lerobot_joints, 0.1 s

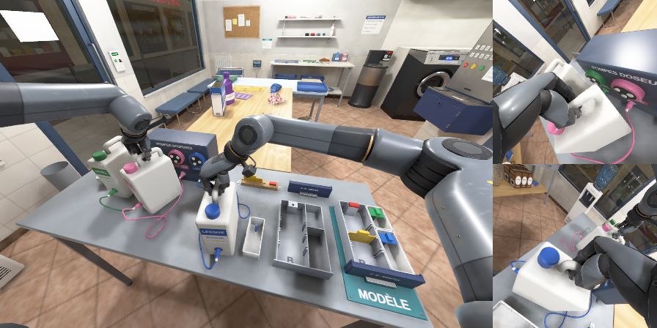R joints 86 44 -75 94 -70 54 154, 457 104 1107, -1 -1 -100, 4 100 -1, 0, tips 17 42 121, 24 52 123, 6 46 121, -13 41 58. L joints 115 80 -122 86 -99 68 -97, 616 400 1110, 0 0 -100, -56 -83 1, 0, tips 16 -39 121, 24 -52 123, 6 -47 122, -13 -41 58. Torso joints 716. Base. Camera 137 2 1481, 77 4 -63, 4 -100 0
{"right_j1.pos": 85.8, "right_j2.pos": 44.5, "right_j3.pos": -74.8, "right_j4.pos": 93.9, "right_j5.pos": -70.4, "right_j6.pos": 54.3, "right_j7.pos": 153.5, "right_grip.pos": 0, "right_thumb_x.pos": 17.0, "right_thumb_y.pos": 42.4, "right_thumb_z.pos": 121.3, "right_index_x.pos": 24.0, "right_index_y.pos": 52.2, "right_index_z.pos": 123.4, "right_middle_x.pos": 5.6, "right_middle_y.pos": 46.1, "right_middle_z.pos": 120.7, "right_ring_x.pos": -13.4, "right_ring_y.pos": 41.1, "right_ring_z.pos": 57.5, "left_j1.pos": 115.0, "left_j2.pos": 80.1, "left_j3.pos": -122.2, "left_j4.pos": 85.8, "left_j5.pos": -99.0, "left_j6.pos": 67.9, "left_j7.pos": -96.5, "left_grip.pos": 0, "left_thumb_x.pos": 16.3, "left_thumb_y.pos": -39.0, "left_thumb_z.pos": 121.0, "left_index_x.pos": 23.9, "left_index_y.pos": -51.5, "left_index_z.pos": 122.9, "left_middle_x.pos": 5.6, "left_middle_y.pos": -47.3, "left_middle_z.pos": 122.3, "left_ring_x.pos": -13.4, "left_ring_y.pos": -41.4, "left_ring_z.pos": 57.7, "t1.pos": 715.8, "forward.pos": 0.0, "left.pos": 0.0, "turn_left.pos": 0.0}

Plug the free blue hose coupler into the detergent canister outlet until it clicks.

{"right_j1.pos": 86.1, "right_j2.pos": 44.0, "right_j3.pos": -74.8, "right_j4.pos": 93.5, "right_j5.pos": -70.4, "right_j6.pos": 54.3, "right_j7.pos": 153.6, "right_grip.pos": 0, "right_thumb_x.pos": 24.2, "right_thumb_y.pos": 81.4, "right_thumb_z.pos": 96.3, "right_index_x.pos": 22.0, "right_index_y.pos": 27.9, "right_index_z.pos": 109.9, "right_middle_x.pos": 5.6, "right_middle_y.pos": 32.8, "right_middle_z.pos": 112.1, "right_ring_x.pos": -13.2, "right_ring_y.pos": 41.2, "right_ring_z.pos": 57.2, "left_j1.pos": 115.4, "left_j2.pos": 80.6, "left_j3.pos": -122.0, "left_j4.pos": 85.7, "left_j5.pos": -99.0, "left_j6.pos": 68.1, "left_j7.pos": -97.2, "left_grip.pos": 0, "left_thumb_x.pos": 23.5, "left_thumb_y.pos": -76.9, "left_thumb_z.pos": 98.3, "left_index_x.pos": 22.0, "left_index_y.pos": -30.1, "left_index_z.pos": 111.3, "left_middle_x.pos": 5.6, "left_middle_y.pos": -29.2, "left_middle_z.pos": 109.5, "left_ring_x.pos": -13.3, "left_ring_y.pos": -41.8, "left_ring_z.pos": 57.3, "t1.pos": 716.3, "forward.pos": -0.1, "left.pos": 0.0, "turn_left.pos": 0.0}
